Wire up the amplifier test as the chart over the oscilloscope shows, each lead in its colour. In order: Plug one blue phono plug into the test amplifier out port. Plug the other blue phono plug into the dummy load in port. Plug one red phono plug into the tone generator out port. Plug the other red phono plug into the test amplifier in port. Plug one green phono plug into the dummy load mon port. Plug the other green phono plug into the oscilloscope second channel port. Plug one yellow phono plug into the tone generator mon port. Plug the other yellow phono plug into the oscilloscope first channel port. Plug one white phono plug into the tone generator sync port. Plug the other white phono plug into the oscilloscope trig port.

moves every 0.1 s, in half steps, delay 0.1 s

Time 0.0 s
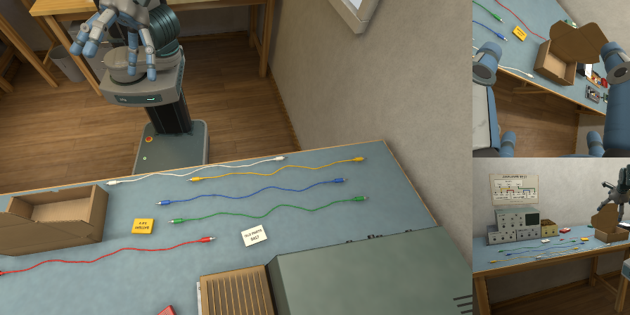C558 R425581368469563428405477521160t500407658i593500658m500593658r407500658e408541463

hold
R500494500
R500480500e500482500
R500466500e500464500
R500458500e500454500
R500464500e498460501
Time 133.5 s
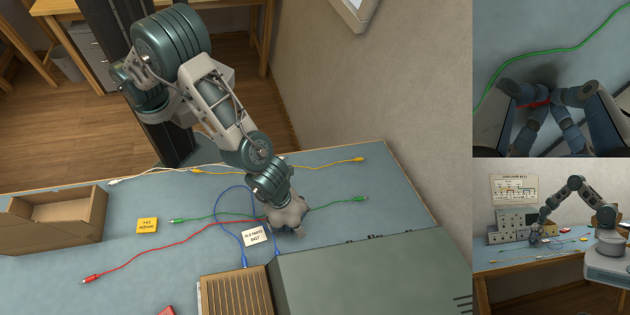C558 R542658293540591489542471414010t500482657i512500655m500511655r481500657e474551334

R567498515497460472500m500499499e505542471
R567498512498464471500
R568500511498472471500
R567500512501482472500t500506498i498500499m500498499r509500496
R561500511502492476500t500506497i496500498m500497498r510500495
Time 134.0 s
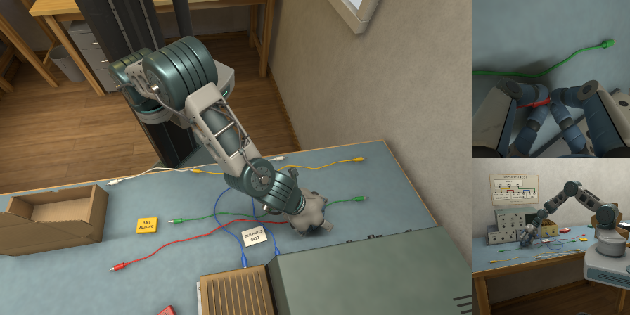C558 R558658296559581501558458430011t500482657i512500655m500511654r481500657e477560327

R553500507503498478500t500507497i495500498m500496498r511500495
R549500508501500479500t500506497i496500498
R539500505501502484500i497500499m500497499r510500496
R532500506500500490500i498500499m500498500
R525502503501500494500t500505498r509500496
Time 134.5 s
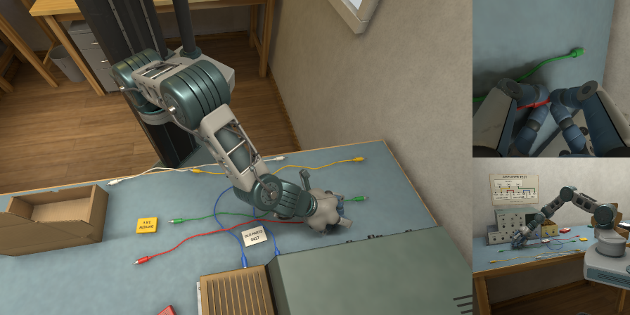C558 R574658299575566505552447433009t500482657i511500655m500511654r481500657e482568324

R518500501i498500499
R511502502500500497500t500503499i499500499m500499499r506500497
R501504502t500500499i503500501m500503501r502500499
R494504499t500495501i509500502m500510502r496500501
R497506500t500494501i510500502m500511502r494500501
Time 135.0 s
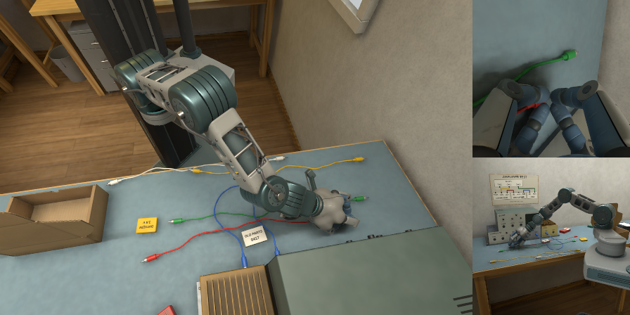C558 R578658299577564506550446433009t500484656i512500655m500512655r484500656e485570324

R497506500t500494501i508500502m500509502r493500501
Rt500495501r493500501
Rr495500501
Rt500497501r496500501
Rt500497501
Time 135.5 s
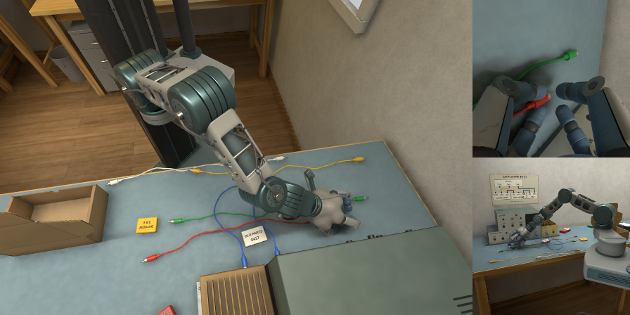C558 R578658299577564505550446433025t500478657i522500657m500522657r478500657e484570324

hold
Rr496500502
hold
Rt500497502
hold
Rt500502501i497500500m500497500r501500501
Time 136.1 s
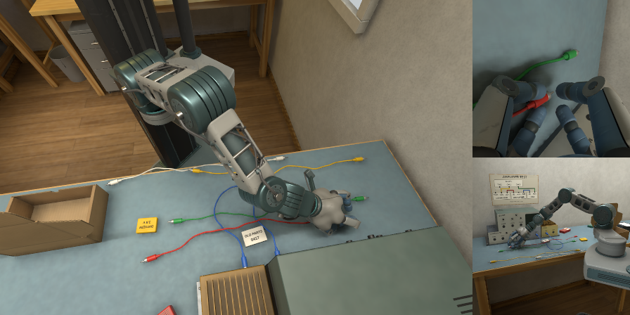C558 R578658299577564505550446433026t500477657i522500658m500522657r478500657e484570324

Rt500507497i488500495m500488495r511500495
Rt500515492i477500488m500477488r523500488
Rt500512494i482500491m500482491r518500491
Rt500505497i496500498m500496498r510500495
Rt500505498i498500499m500498499r511500495
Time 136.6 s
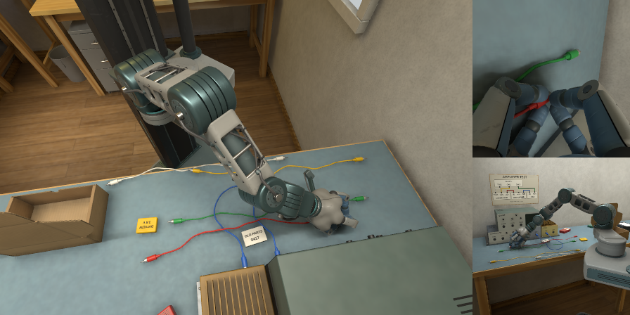C558 R578659299577564505550446432009t500482656i510500652m500510652r481500656e484570324

Rt500506497i496500498m500496498r512500494
Rt500507497i495500497r513500494
Rm500495497
hold
hold
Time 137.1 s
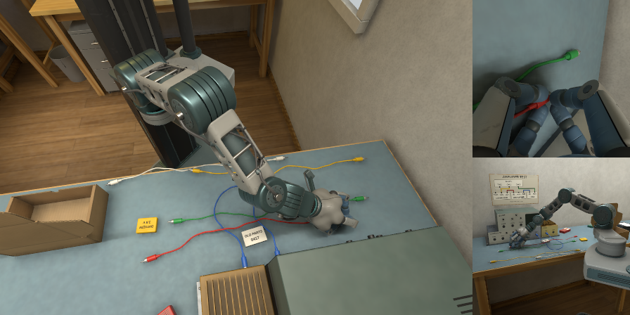C558 R578659299577564505550446433010t500482656i510500653m500511653r481500656e484570324

R500492500
R500484500
R500474500500502500500
R500468500500506500500
R501470502500514500500
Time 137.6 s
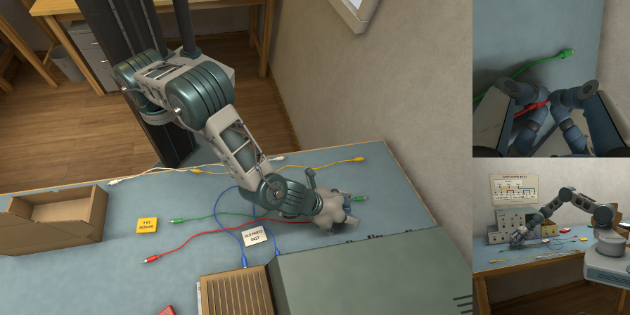C558 R578655299577564505549446432010t500482656i510500653m500511653r481500656e484568325

R500482503500524500500
R500488503500532500500e500470540
R498488501498536501500t500508497i494500497m500494497r515500493
R498486501498538501500
R500488503500540500500t500510495i491500495m500491495r518500491
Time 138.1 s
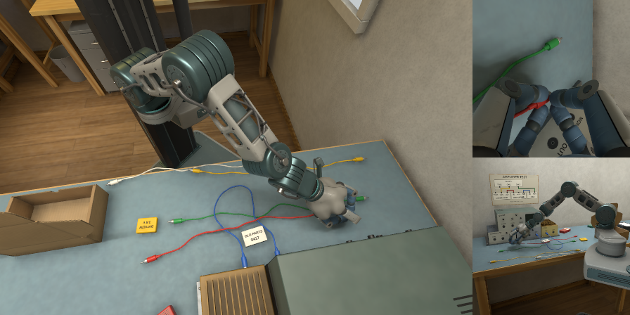C558 R577650299575564485531446422009t500482656i510500653m500511653r481500656e483560333

R501490502500540500500t500512494i488500493m500488493r520500489
R500488500500540500500t500513493i486500492m500487492r522500487
R500488500498540501500t500514492i485500490m500485490r524500485
R497490500498540501500t500515491i483500489m500483489r526500484
R498492497500540500500t500514492i484500489
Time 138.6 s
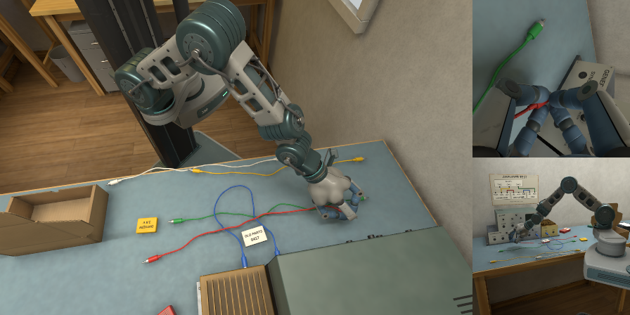C558 R577647298566564460502446416007t500483655i509500652m500510652r482500656e489553345

R496494495500540500500t500514492i483500489
R498498494498542501500t500514492i483500488m500483488r527500483e538508539
R498500494498542501500t500515492i482500488m500482488
R498502491500540500500
R500502490500540500500r528500483
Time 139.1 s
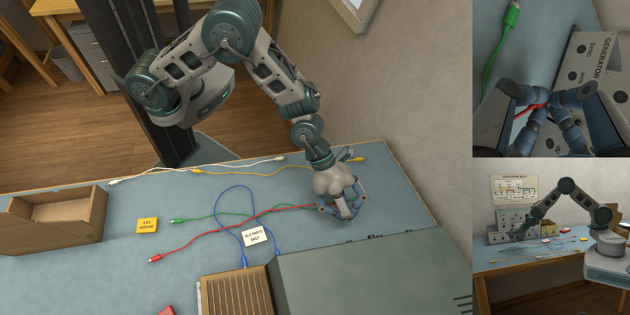C558 R575646296548564440473446420006t500484655i509500652m500509652r482500656e498553354

R502504489500540503500
R504504492500540503500
R504504489500538500500
R503504490500534500500
R503504490500528500500t500512494i486500491m500486491r524500485
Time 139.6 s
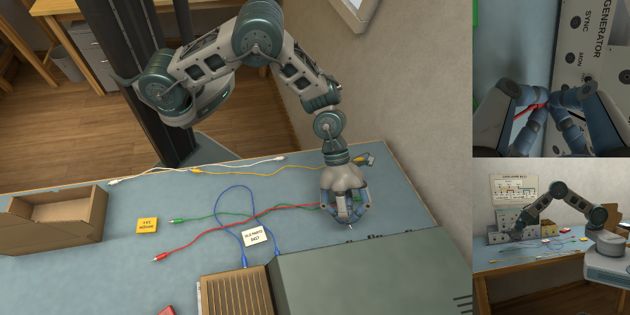C558 R575647293525565428447446434006t500484655i509500652m500509652r482500656e510559359

R504504489498524501500t500506497i494500496m500493496r516500491
R504506479498516501500t500503499i498500499m500498499r512500494
R505508471500508500500
R503506470t500505498i496500498m500496498
R503506480
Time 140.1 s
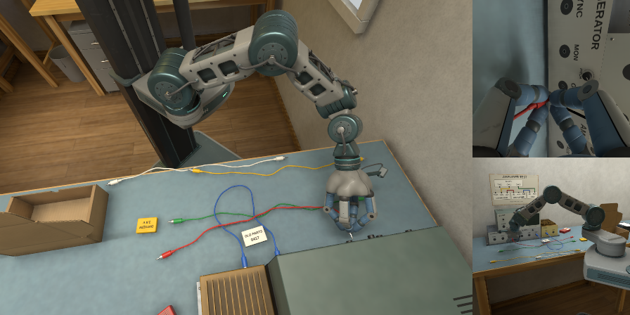C558 R576648289513564425438446443009t500482656i510500653m500511653r481500656e519565359

hold
R500500497
hold
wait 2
R500500497
R502500493
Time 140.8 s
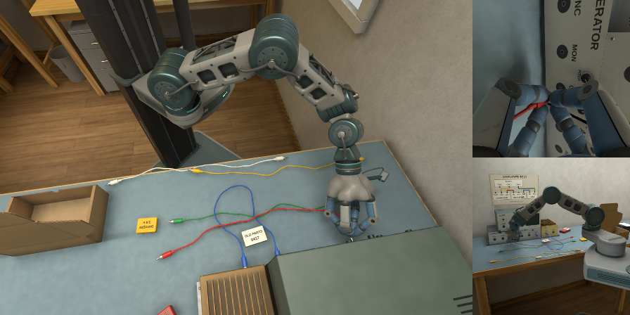C558 R576649286513564425438446443009t500482656i510500653m500511653r481500656e519565358

R502500489
R502500489
R502500489
R503500490
R501500492
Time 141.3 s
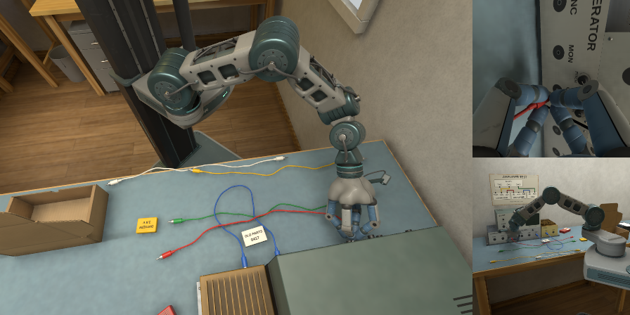C558 R576649284513564425438446443009t500482656i510500653m500511653r481500656e519566356

R500500493
R501500494
R501500494
hold
hold
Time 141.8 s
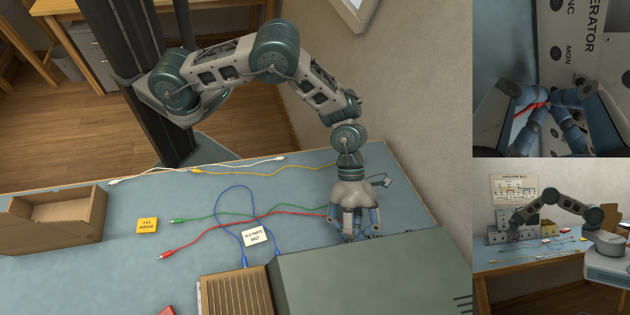C558 R577649282513565425438446443009t500482656i510500653m500511653r481500656e520567355

hold
hold
R501500494
R501500492497500500500
R501500494485500497500t500507497i495500497r513500493
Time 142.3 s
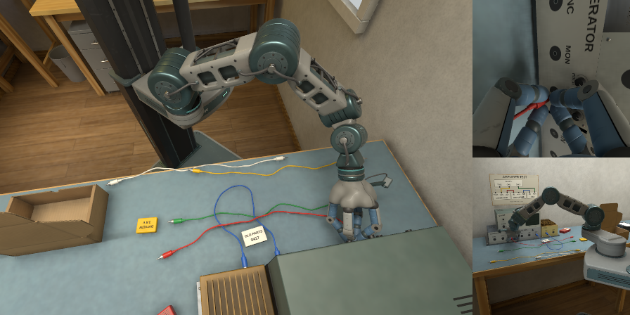C558 R577649282513565425438446443009t500482656i510500653m500511653r481500656e520567355

R500500497472500493500t500508496i492500496m500492496r516500492
R500502500465500494500t500510495i489500494m500489494r519500490
R500500500466500495500t500514493i484500490m500484490r524500486
R501500494483500498500t500520488i476500482m500476482r534500477
R501498492503500500500t500523485i472500477m500472477r537500472
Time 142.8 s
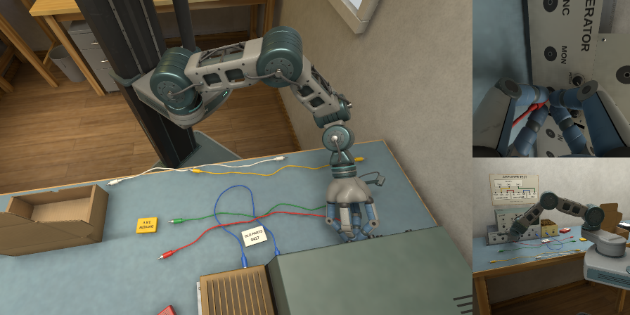C558 R577649282515547413436437455007t500483655i509500653m500510653r482500656e524574360

R500496487510500500500t500522486i473500478m500473478r537500473
R502498483506500501500m500473479r537500473
R502500483
R501502482
R501502479
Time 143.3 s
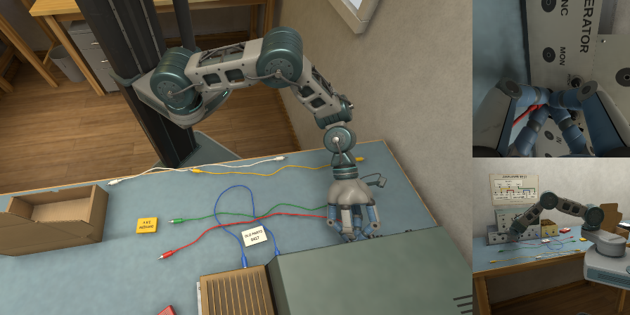C558 R577649281515550415437439452005t500485654i508500652m500509652r484500655e523572358

R503500475
R503500468e495514484
R504500462
R504500462
R503502468498502497500
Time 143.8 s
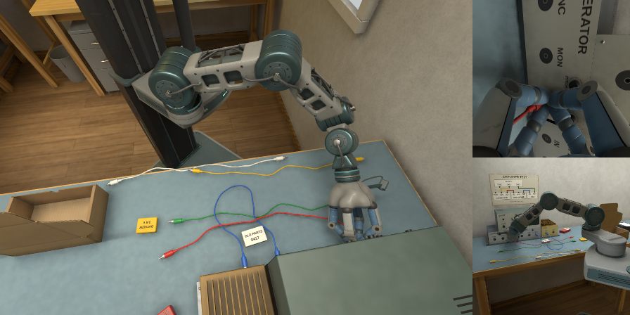C558 R578649279515551415437439452004t500485654i508500652m500509652r484500655e523573357

R503502468498502497500
hold
hold
R499502483
R496502495r535500475
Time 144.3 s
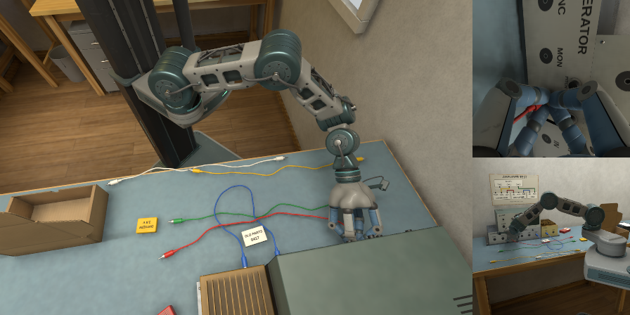C558 R578649279515552416438439451004t500485654i508500652m500509652r484500655e522573356

R498502497t500514492i482500487m500482487r526500483
R498502497t500501499i501500499m500500499r507500496
R499502496t500492503i515500505m500514505r493500502
Rt500490503i516500505m500515505r490500503
R500504497t500490503r489500503
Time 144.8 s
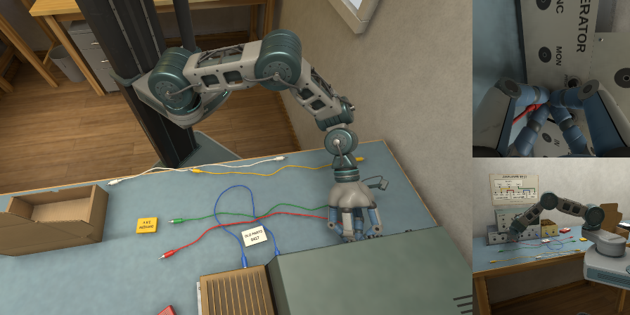C558 R577648279515551415436439452009t500483654i511500652m500511652r483500655e522573357

Rt500492503i515500506m500515506r490500503
R499496498t500498501i515500506m500515506
R496486501t500501500i515500506m500516506r500500501
R493474510t500503499i515500505m500515505r503500499
R487464520i513500504m500515504r503500499
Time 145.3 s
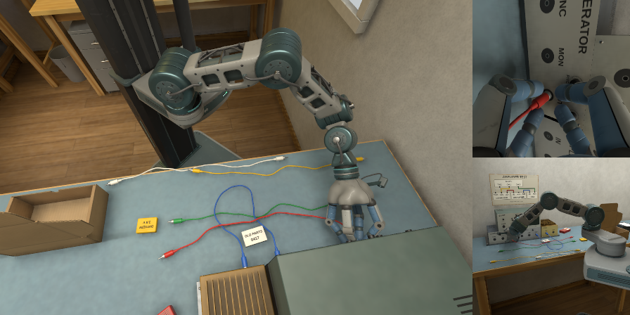C558 R578648281515551415437439452028t500473658i522500656m500520656r472500658e522572359

R482454529m500515505
R474452535i501500501m500506502
R465456537500502500500t500505498i487500495m500488496r508500497
R453460531501508502500t500502500i490500498m500490498r503500500
R441468522503512500500t500506497i486500494m500486494r509500496
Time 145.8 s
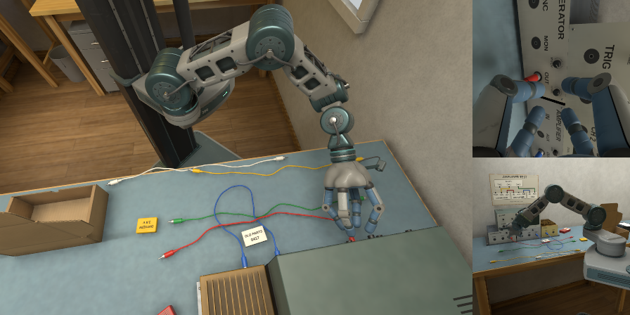C558 R572637288515550415436439453035t500476657i530500659m500530659r476500657e516562363

R432474517503518500500t500499501i498500500m500498500r499500501
R420478508504524502500t500504499i493500497m500492497r507500498
R416484502506528501500t500496502i504500502m500503502r496500502
R407492493506532501500t500503499i495500498m500495498r505500498
R400496491506534501500t500498501i504500502m500504502r495500502
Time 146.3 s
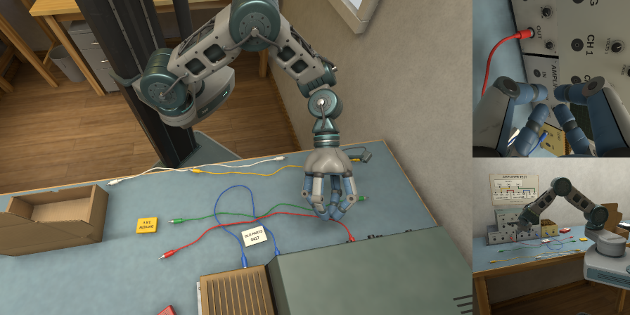C558 R553631292501553415429440462019t500480656i519500655m500519656r482500655e508554365

R397498488507536500500t500499501
R396498486507536500500
R395500485507534500500e464490480
R398500485507534500500e463492478
R398500485506534498500
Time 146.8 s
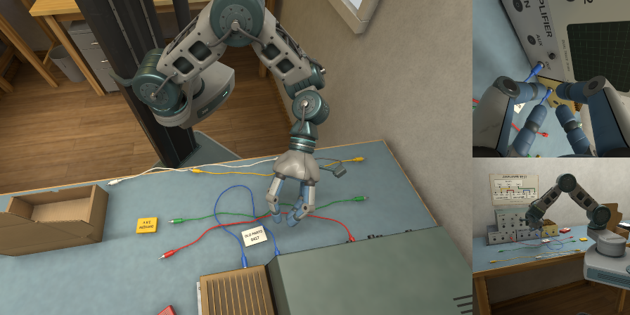C558 R526630289476558422420443482025t500478658i522500657m500522657r478500657e499550362

R398502485506534498500
R398506485506534498500
R398508485506536498500
R398512485506536498500
R398514485505534496500
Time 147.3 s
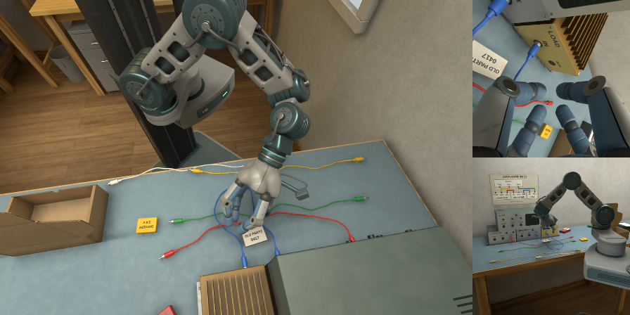C558 R498631286456562436417445504025t500478658i522500657m500522657r478500657e490547355

R398520485505534496500
R402524484506532495500
R411526485505530496500
R419526489502524496500
R430524491502518496500
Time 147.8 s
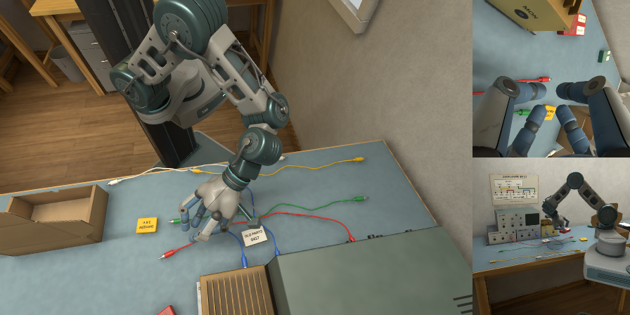C558 R472637283441567454419447526025t500478658i522500657m500522657r478500657e480547347

R441524492502512499500
R451520492502508499500
R461518495
R470512497e480504497
R482508499500500500500e486506501
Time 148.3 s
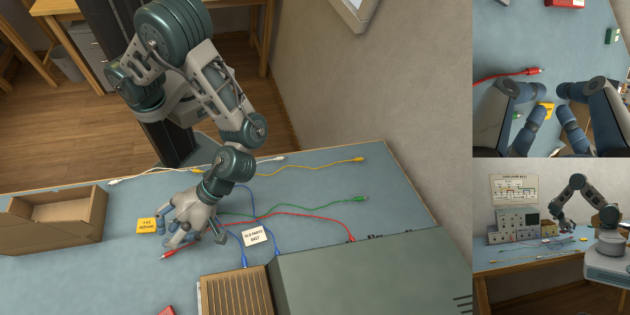C558 R457643281438568461422448534025t500478658i522500657m500522657r478500657e474548342

R492504499
hold
hold
hold
R501504494
R499508488
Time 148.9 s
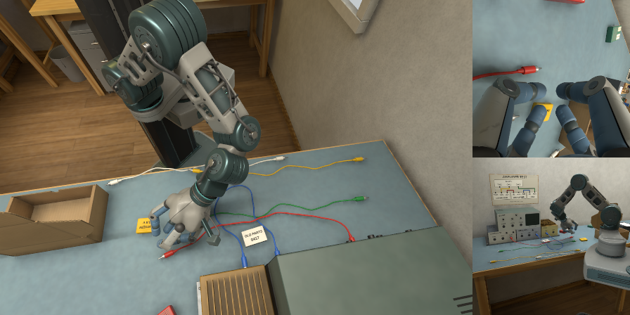C558 R454644281438568461422448534025t500478658i522500657m500522657r478500657e472549342

R497514480
R496516475
R495520474
R495522476
R495522481
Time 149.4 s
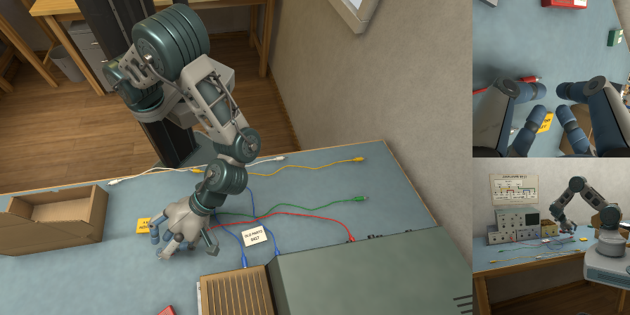C558 R454648276438568462422448534025t500478658i522500657m500522657r478500657e473553338

R498524484
R499526488
R500530493
R499528496
R499524498
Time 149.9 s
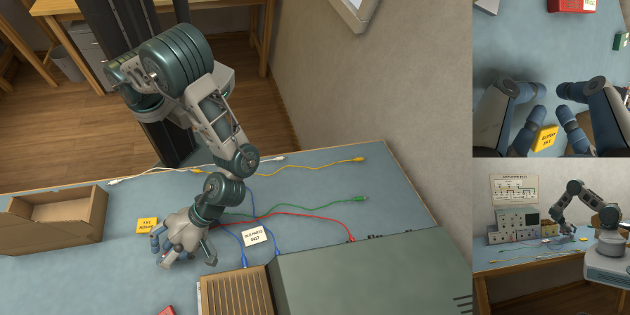C558 R453654272438568462422448534025t500478658i522500657m500522657r478500657e475558333

R500518500
R500512500
R500506500
Rt500499500
hold
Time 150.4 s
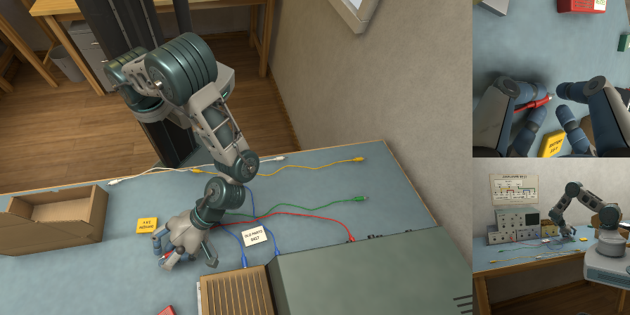C558 R453658272438568461422448535024t500479657i522500657m500522657r478500657e476560332

Rt500498500r499500501
Rt500498501
Rt500502499i495500498m500494498r504500499
Rt500511495i483500491m500482491r516500492
Rt500518490i472500484m500472483r527500484
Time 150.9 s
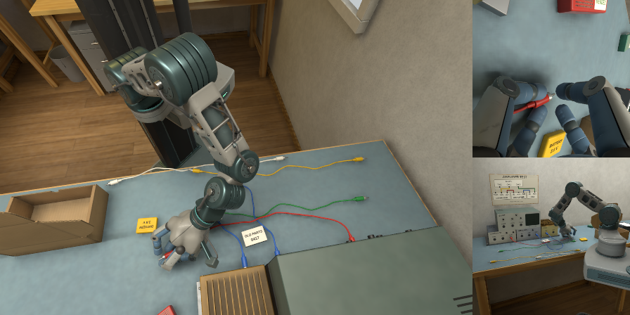C558 R453658272438568461422448534021t500479657i520500656m500520657r480500657e476560332

Ri477500486m500477486
Rt500510495i493500496m500493496r515500492
Rt500508497i495500498m500495498r513500493
Ri494500497m500494497r514500492
hold
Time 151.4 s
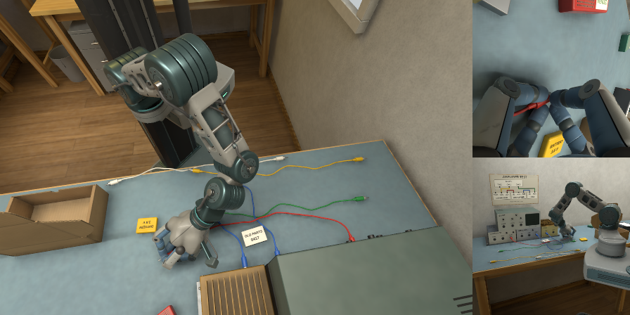C558 R453659272438568461422448534009t500481656i511500652m500510652r483500655e476561332

Rt500510495r514500493
hold
Rt500509496i494500497m500494497r512500494
hold
R500496500
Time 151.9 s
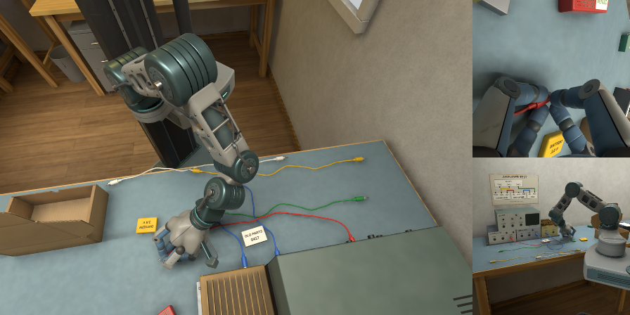C558 R453659272438568461422448534009t500481656i511500652m500510652r483500655e476561332

R500490500
R500476500
R500462500
R504448502500496500500t500508496i495500497m500495497r512500494
R508434504500494500500
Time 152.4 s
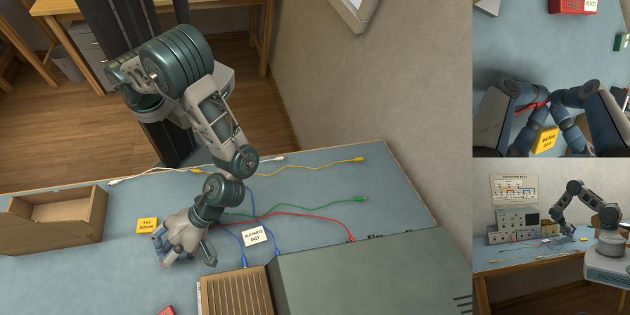C558 R453653272438568461421448534009t500481656i511500652m500510652r483500655e475557333

R515426506500490500500
R524426509498486501500
R533436513498482501500
R543448517500478503500t500511495i492500495m500492495r515499492
R556460520500476503500t500508496i495500497m500495497r511499494
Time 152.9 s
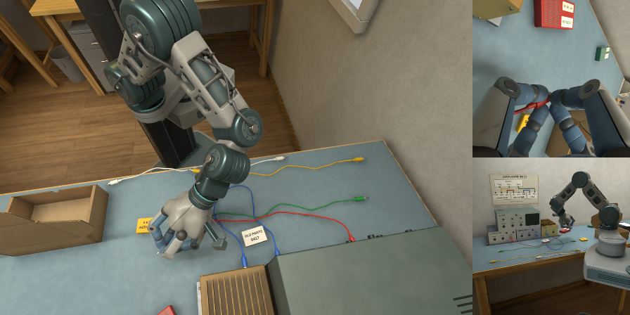C558 R459635274444568453418449524009t500481656i511500652m500510652r483500655e470546342

R568472523498476501500
R579484528500474500500r511499494
R589494530500470500500r512499494e517500532
R598500533498466501500
R601502534498464501500
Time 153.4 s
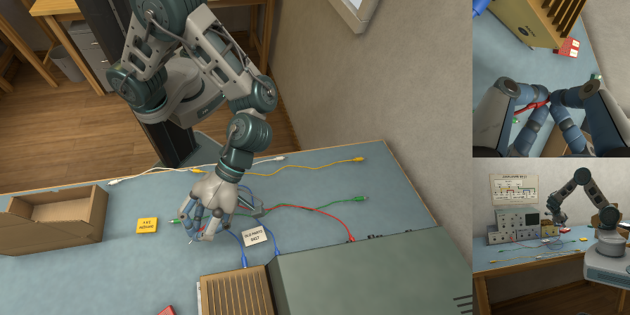C558 R477630279455567441415448506009t500481656i511500652m500510652r482500655e472541351

R606500530498464501500
R606500527498464501500
R607500524498464501500
R607500524500464500500
R607500521499464498500
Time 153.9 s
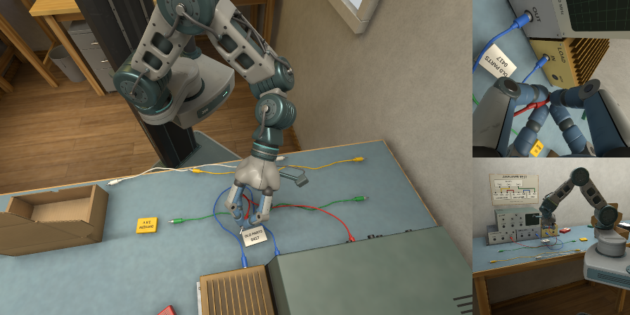C558 R508630287477566428419446476009t500481656i511500652m500510652r482500655e481542358

R606502520499464498500
R605504515497466500500
R601508511498466501500
R593514507500468500500t500509496i494500497r512499494
R581520501499472498500t500510495i492500496m500493496r514499493
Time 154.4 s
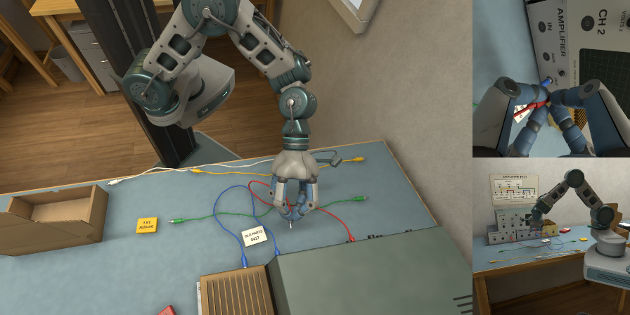C558 R536631291500565424430446453009t500481656i511500652m500510652r482500655e489544361

R571528494499478498500t500513493i489500493m500489493r518499490
R560536487499484498500t500515492i486500491m500486491r521499488
R548542481499490498500t500517490i483500488m500483488r524499485e532538486
R535548476500494500500t500519489i480500486m500480486r528499482
R521546471t500522487i477500483m500477483r531499479
